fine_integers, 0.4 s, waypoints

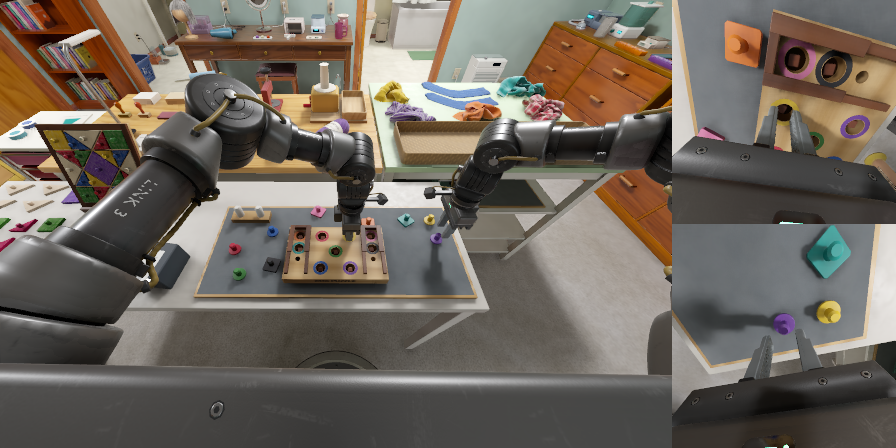R 522 -317 78, 0 0 -100, 100 1 0, 32. L 514 -33 58, 0 0 -100, -100 -1 0, 18. Base. Head 1 53. Camera 125 1 624, 60 1 -80, 2 -100 0
52153,-31690,7762,22106,22306,-29,3248,51414,-3345,5824,22310,-22112,76,1850,0,0,0,151,9256

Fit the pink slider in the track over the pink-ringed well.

52145,-31669,7780,22104,22305,-31,3248,55151,-117,8114,20746,-23587,76,3250,-2,0,-3,149,9256
